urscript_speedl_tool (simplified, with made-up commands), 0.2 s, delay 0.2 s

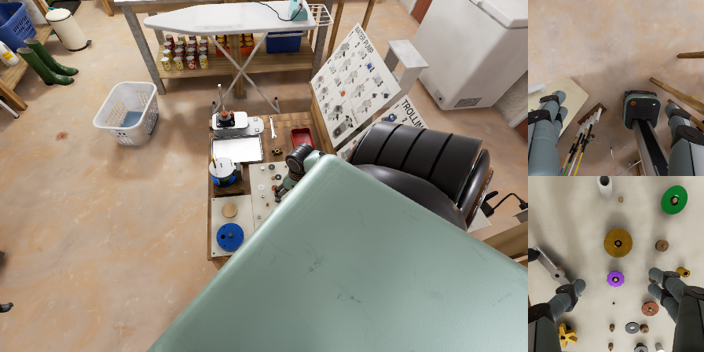R 109 818 443, -1 100 0, -97 0 -22, 84, tips 0 -50 145, 12 51 147, -12 51 147. L -599 588 -7, 0 100 0, 64 0 77, 126, tips 0 75 145, 12 -74 147, -12 -74 147. Base. Head -50 57. Camera 1674, 0 84 55, 100 0 0

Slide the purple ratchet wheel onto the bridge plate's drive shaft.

right: speedl(in_tool([0.002, 0.002, 0.016, 0.00, 0.00, 0.00]), a=5)
right: rq_move(139)
right: set_thumb([0.000, 0.015, -0.018])
right: set_index([0.000, -0.043, -0.050])
right: set_middle([0.000, -0.045, -0.050])
left: speedl(in_tool([0.000, 0.000, 0.000, 0.00, 0.00, 0.00]), a=5)
left: rq_move(0)
left: set_thumb([0.000, 0.000, 0.000])
left: set_index([0.000, 0.000, 0.000])
left: set_middle([0.000, 0.000, 0.000])
set_base([0.000, 0.000, 0.00])
set_head([0.00, 0.00])
